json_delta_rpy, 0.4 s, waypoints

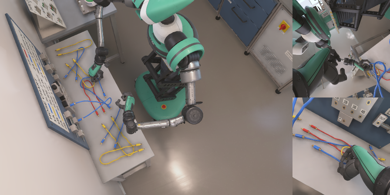R 490 -89 816, -4 27 -96, 100 6 -2, 0, tips 18 40 106, 19 54 108, 6 45 63, -10 43 56, -22 42 51. L 429 167 1005, 36 -89 -29, 93 37 0, 14, tips 17 -27 106, 18 -67 107, 6 -44 74, -10 -41 66, -21 -39 60. Base. Camera 498 672 2209, -15 -33 -93, -88 48 -2

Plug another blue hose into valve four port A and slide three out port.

{"right": {"position": {"x": -10.6, "y": -23.8, "z": -18.0}, "rotation": {"roll": -0.4, "pitch": 3.0, "yaw": -4.0}, "thumb": {"thumb_x": 2.0, "thumb_y": 16.0, "thumb_z": -10.0}, "index": {"index_x": 4.0, "index_y": -16.0, "index_z": -10.0}, "middle": {"middle_x": 0.0, "middle_y": 1.0, "middle_z": -1.0}, "ring": {"ring_x": -0.1, "ring_y": 0.3, "ring_z": -0.1}, "little": {"little_x": 0.4, "little_y": 0.0, "little_z": 0.0}}, "left": {"position": {"x": -0.3, "y": -0.2, "z": -0.1}, "rotation": {"roll": 0.3, "pitch": 0.2, "yaw": 0.4}, "thumb": {"thumb_x": -0.1, "thumb_y": 0.0, "thumb_z": 0.1}, "index": {"index_x": 0.0, "index_y": 0.0, "index_z": -0.1}, "middle": {"middle_x": -0.3, "middle_y": -0.3, "middle_z": 0.2}, "ring": {"ring_x": 0.0, "ring_y": 0.0, "ring_z": 0.1}, "little": {"little_x": 0.2, "little_y": 0.0, "little_z": 0.0}}, "base": {"forward": -0.1, "left": -0.2, "turn_left": 0.0}}
